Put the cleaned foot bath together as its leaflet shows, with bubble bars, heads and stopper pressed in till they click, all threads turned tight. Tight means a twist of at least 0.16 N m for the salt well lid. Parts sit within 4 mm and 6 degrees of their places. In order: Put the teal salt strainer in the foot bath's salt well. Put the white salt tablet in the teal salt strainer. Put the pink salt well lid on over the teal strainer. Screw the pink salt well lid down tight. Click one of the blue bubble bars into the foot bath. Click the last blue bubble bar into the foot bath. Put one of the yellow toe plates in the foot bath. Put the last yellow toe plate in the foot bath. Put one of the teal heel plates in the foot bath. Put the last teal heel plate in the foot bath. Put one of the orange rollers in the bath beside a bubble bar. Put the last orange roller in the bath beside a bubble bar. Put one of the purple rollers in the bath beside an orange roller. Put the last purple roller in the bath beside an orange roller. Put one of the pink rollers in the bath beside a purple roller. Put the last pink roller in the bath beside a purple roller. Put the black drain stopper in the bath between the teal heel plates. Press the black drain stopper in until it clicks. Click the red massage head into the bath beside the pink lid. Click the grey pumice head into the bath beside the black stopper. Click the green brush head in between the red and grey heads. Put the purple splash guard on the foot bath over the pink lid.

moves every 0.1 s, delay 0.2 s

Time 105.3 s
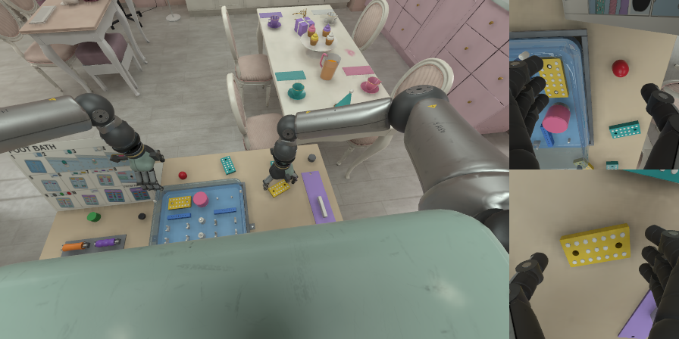C562 R527682333503600496592499539103t500439646i523560647m500560647r477559647e587572325 L409657332500600500500500600104t500562645i523440647m500440647r477440647e369552280

hold
R501501499
R501506500
R500512500500499500500
R500515500
R500515500t500502500i500499500m500499500r500499500
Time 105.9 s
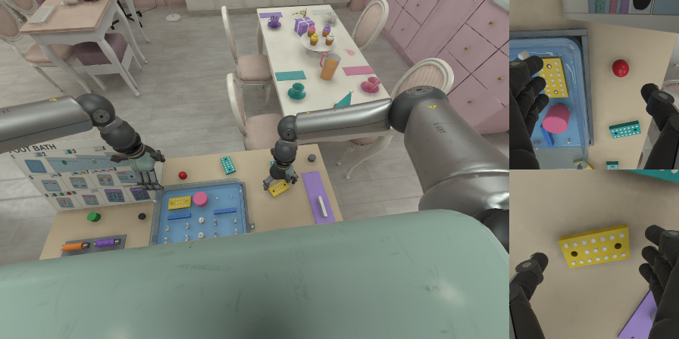C562 R528684333503600495592499540103t500439646i523560647m500560647r477559647e587574325 L409657332500600500500500600104t500562645i523440647m500440647r477440647e369552280

R501513500m500501500r500501500
R501509499t500507500i500497500m500498500r500498500
R501504498t500501500
Rt500502500m500499500r500499500
Rt500507501i500495501m500496501r500496501
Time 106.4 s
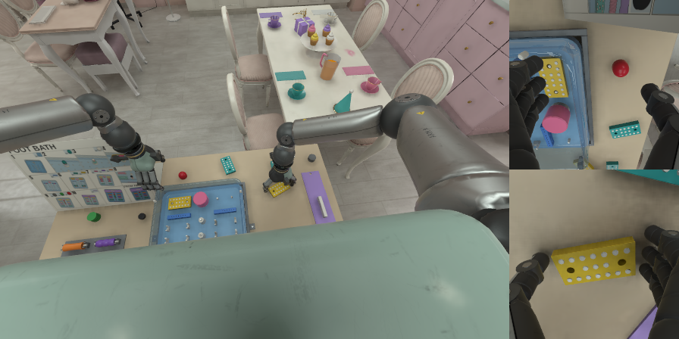C562 R527691333503600495592499540100t500442645i523559647m500559647r477559647e585577324 L409657332500600500500500600104t500562645i523440647m500440647r477440647e369552280

hold
Rt500510500i500493501m500494500r500494500
Rt500510500i500493501m500495500r500495500
Rt500508500r500494500
R500499499t500509499i500493500m500495500r500492500
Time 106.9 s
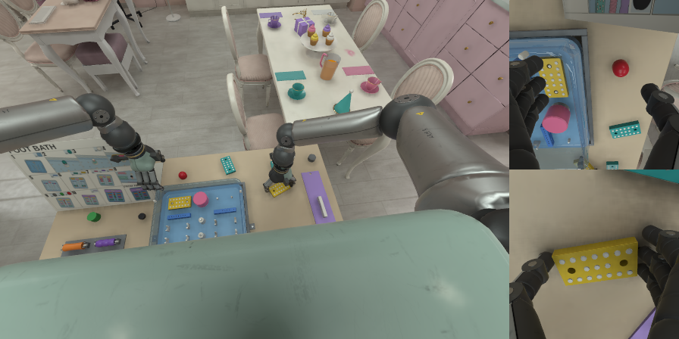C562 R527691333503600496592499540088t500449646i523556647m500554647r477556647e585577324 L409657332500600500500500600104t500562645i523440647m500440647r477440647e369552280

R500491499i500493500m500494500r500491500
R499479499t500510499m500493500r500490500
R497466499500502499500t500511500i500495500m500493500r500489501
R492457497500505498500m500492500
R482455494500506498500t500512500i500496500e485474512
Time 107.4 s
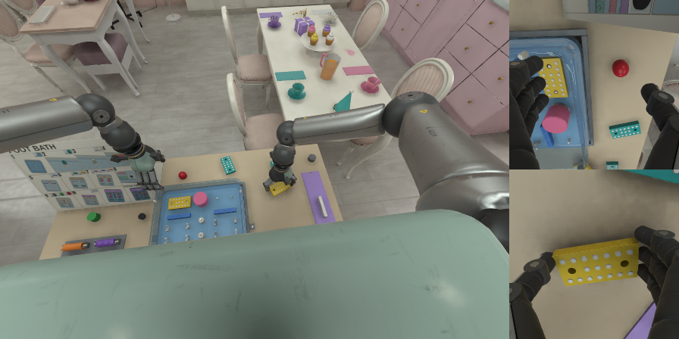C562 R527687333503600496591499540086t500449645i523549647m500553647r477555647e586575325 L409657332500600500500500600104t500562645i523440647m500440647r477440647e369552280

R472457492501507498500e469464517
R463463490500508497500t500514499m500492500r500489500e457465517
R457470488500509496500e445469514
R452478487500509496500e440475509
R450485487500509496500e437480503
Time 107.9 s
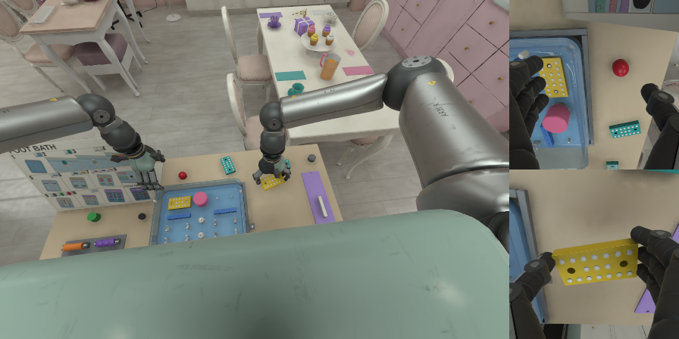C562 R515664330506600496596496529086t500449645i523546647m500552647r477554647e575560332 L409657332500600500500500600104t500562645i523440647m500440647r477440647e369552280

R449490486500509497500e435482498
R449495486500509497500e437489492
R450504487500508498500e440498488
R453514487500508498500e442508484
R463524491500507498500e454522483
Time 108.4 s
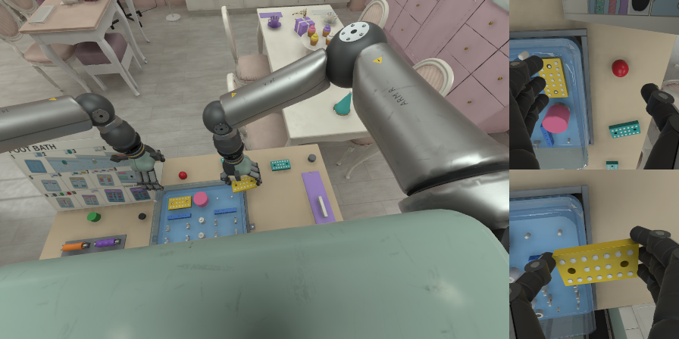C562 R484657323512599495599488510086t500450645i523545647m500553647r477555646e535549330 L410657332500600500500500600104t500562645i523440647m500440647r477440647e369552280

R474532493500505499500e468532484
R487531496500503500500e481529488
R497523499501502500500
R501513499
hold
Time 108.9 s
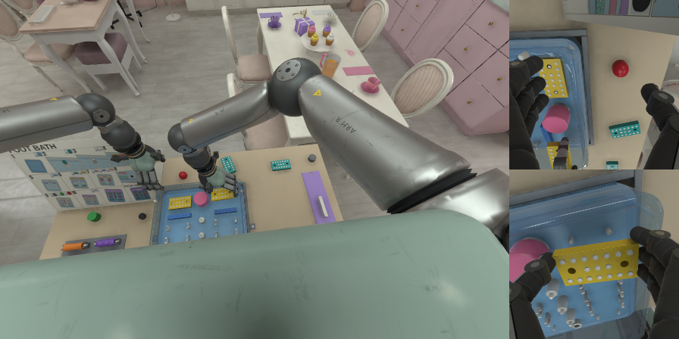C562 R469670319515599493599485500086t500450645i523545647m500553647r477555646e520559324 L410657332500600500500500600104t500562645i523440647m500440647r477440647e370552280

hold
hold
R501507501499499501500
R501515503498497502500
R502515502
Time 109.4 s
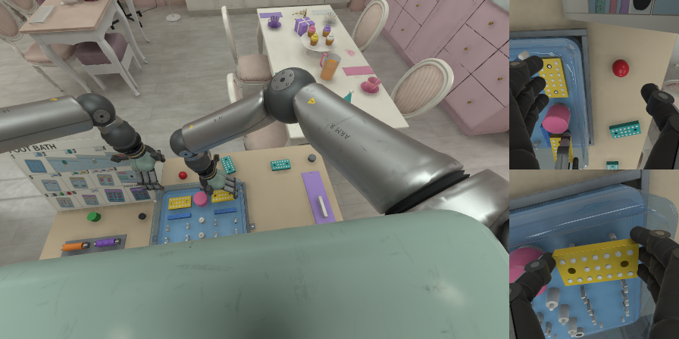C562 R468674320515599493599485500086t500450645i523545647m500553647r477555646e519562323 L410657332500600500500500600104t500562645i523440647m500440647r477440647e369552280

R501510500
R501507499
R501505499e499510497
R501504499e501512498
R501504499e500510498
